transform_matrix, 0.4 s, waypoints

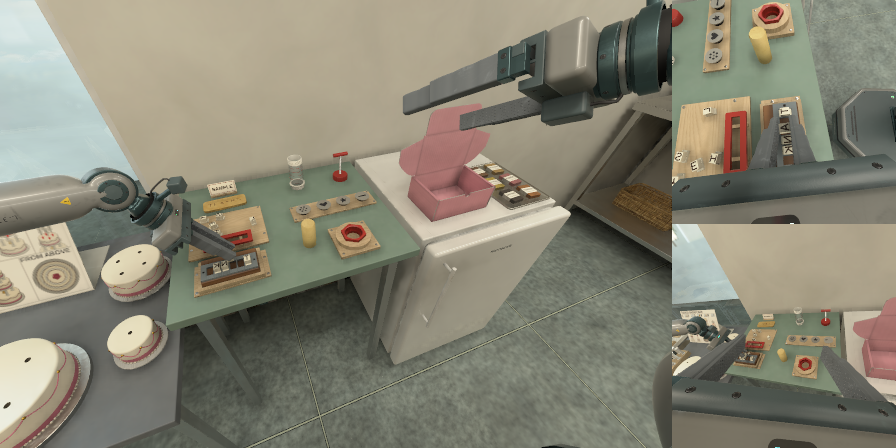R 496 -238 432, 73 47 -50, 32 -88 -35, 128. L 613 161 90, 11 -54 -84, -98 -19 0, 18. Base. Camera 137 -15 574, 73 -13 -67, -18 -98 0
right matrix: 0.603 0.321 0.730 0.496 -0.099 -0.878 0.468 -0.238 0.791 -0.354 -0.498 0.432; gripper: 0.128
left matrix: 0.160 -0.981 0.108 0.613 -0.822 -0.193 -0.537 0.161 0.547 -0.003 -0.837 0.090; gripper: 0.018
base: 0.000 0.000 0.000

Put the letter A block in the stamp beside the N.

right matrix: 0.604 0.320 0.730 0.496 -0.099 -0.878 0.467 -0.238 0.791 -0.354 -0.499 0.432
left matrix: 0.144 -0.985 0.093 0.611 -0.826 -0.171 -0.537 0.161 0.545 0.001 -0.838 0.082; gripper: 0.015
